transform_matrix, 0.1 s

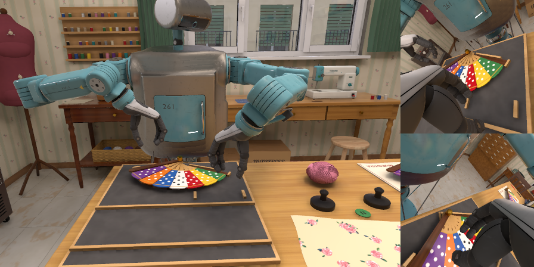R 388 -88 133, 0 0 -100, -33 94 1, 32, tips 15 23 124, 24 70 125, 6 70 125. L 539 140 104, 1 0 -100, 72 70 1, 42, tips 15 -18 124, 21 -75 125, 4 -75 125. Base. Camera 1112 49 385, -95 3 -30, 3 100 -1
right matrix: -0.942 -0.334 -0.004 0.388 -0.334 0.942 0.004 -0.088 0.003 0.006 -1.000 0.133; gripper: 0.032; thumb: 0.015 0.023 0.124; index: 0.024 0.070 0.125; middle: 0.006 0.070 0.125
left matrix: -0.697 0.717 0.009 0.539 0.717 0.697 0.000 0.140 -0.006 0.007 -1.000 0.104; gripper: 0.042; thumb: 0.015 -0.018 0.124; index: 0.021 -0.075 0.125; middle: 0.004 -0.075 0.125
base: 0.000 0.000 0.000

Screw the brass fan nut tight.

right matrix: -0.942 -0.335 -0.003 0.390 -0.335 0.942 0.000 -0.089 0.003 0.001 -1.000 0.133; middle: 0.007 0.070 0.125
left matrix: -0.696 0.718 0.009 0.539 0.718 0.696 0.000 0.140 -0.006 0.007 -1.000 0.104; thumb: 0.015 -0.019 0.124
